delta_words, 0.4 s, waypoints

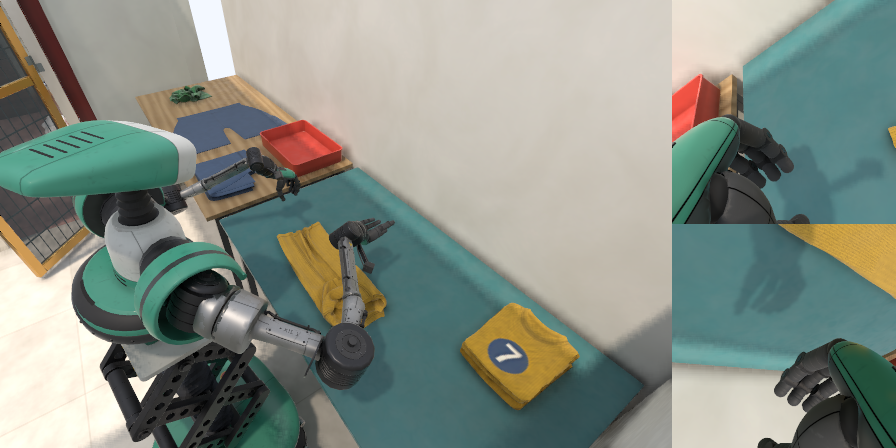R 139 731 812, 82 4 58, -34 84 42, 38, tips 15 20 124, 21 73 125, 4 73 125, -13 74 121, -28 76 109. L -195 809 1088, 0 100 0, -72 0 -69, 39, tips 15 -20 124, 21 -73 125, 4 -74 125, -13 -74 122, -27 -76 109. Base. Camera 1717, -1 66 75, 100 2 0

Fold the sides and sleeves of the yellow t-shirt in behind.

R left 36 down 64 near 52 tipnear 1 cw 19 tipleft 39 open 1t500500500i500500500m500500500r500500500l500500500 L down 1 open 1t500500500i500500500m500500500r500501500l500500500 B500500500
